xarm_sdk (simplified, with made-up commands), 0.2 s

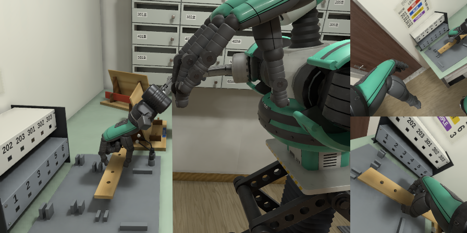R 543 9 63, 4 -6 -100, 100 1 4, 24, tips 15 20 124, 15 73 125, 6 44 63, -10 41 57, -22 41 52. L 316 344 355, -1 0 -100, -100 -1 1, 96, tips 15 12 123, 21 -106 124, 4 -106 125, -13 -107 122, -28 -104 102. Base. Camera 382 631 423, 0 -95 -32, -100 -2 5
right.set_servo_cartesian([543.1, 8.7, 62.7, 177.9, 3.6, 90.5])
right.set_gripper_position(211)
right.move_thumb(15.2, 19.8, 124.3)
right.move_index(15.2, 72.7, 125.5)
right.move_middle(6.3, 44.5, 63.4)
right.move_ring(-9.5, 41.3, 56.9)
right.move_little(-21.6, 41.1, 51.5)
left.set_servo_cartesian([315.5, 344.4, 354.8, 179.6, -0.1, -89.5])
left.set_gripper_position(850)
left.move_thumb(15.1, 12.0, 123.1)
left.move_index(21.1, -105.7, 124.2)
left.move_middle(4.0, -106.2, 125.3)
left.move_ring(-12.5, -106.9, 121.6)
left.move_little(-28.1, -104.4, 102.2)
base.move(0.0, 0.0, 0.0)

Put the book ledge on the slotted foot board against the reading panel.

right.set_servo_cartesian([543.3, 6.5, 92.3, 177.9, 3.6, 90.4])
right.set_gripper_position(79)
right.move_thumb(16.3, 35.3, 121.4)
right.move_index(17.3, 58.0, 122.5)
right.move_middle(6.3, 45.4, 62.5)
right.move_ring(-10.5, 42.2, 56.0)
right.move_little(-21.6, 42.1, 50.5)
left.set_servo_cartesian([315.5, 344.3, 354.9, 179.7, -0.1, -89.5])
base.move(0.1, 0.0, 0.0)
